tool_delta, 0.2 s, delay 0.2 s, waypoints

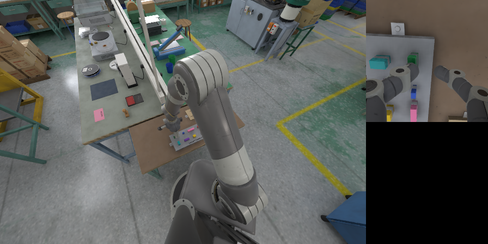R -64 815 384, 0 100 -1, -43 1 90, 22, tips 0 -25 176, 30 124 157, 0 21 178, -30 124 157. Base. Head 20 60. Camera 884, 0 87 50, 100 0 0

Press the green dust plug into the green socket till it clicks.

R500499471498501500499t500501500i500500500m500500500r500500500 B500500500
